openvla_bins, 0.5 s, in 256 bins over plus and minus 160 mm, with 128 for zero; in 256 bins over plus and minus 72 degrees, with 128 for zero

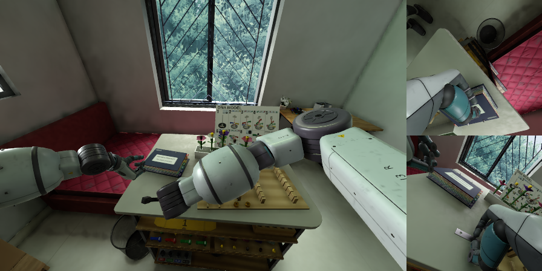R -88 293 622, 0 80 59, 16 -59 79, 2, tips 24 41 132, 27 72 135, 8 54 91. L -320 131 706, 24 -28 93, -19 -95 -24, 0, tips 21 -43 153, 24 -73 155, 9 -54 93. Base. Head 0 32. Camera 577, 0 -85 -53

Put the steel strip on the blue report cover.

128 120 123 128 128 128 0 128 130 127 129 126 127 128 128 123 128 128 128 128 128 128 0 128 128 128 128 128 128 128 128 128 128 128 128 128 128
